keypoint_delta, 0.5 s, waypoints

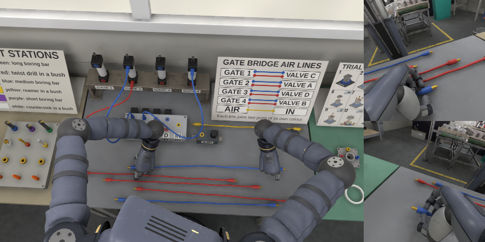R 386 1166 290, 40 91 -2, -7 1 -100, 2, tips 18 34 106, 18 58 107, 6 45 62, -10 43 55, -22 42 50. L -196 1194 304, -41 91 -1, -1 0 100, 9, tips 17 -29 106, 18 -64 107, 7 -43 74, -10 -41 66, -21 -39 60. Base. Camera 1191, 0 92 40, 100 0 0

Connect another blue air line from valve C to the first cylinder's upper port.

R500500500500500496500500505t501507496i501493496m500499501r500500500l500500500 L500502500500501493499501507t500496500i500504501m500500500r500500500l500500500
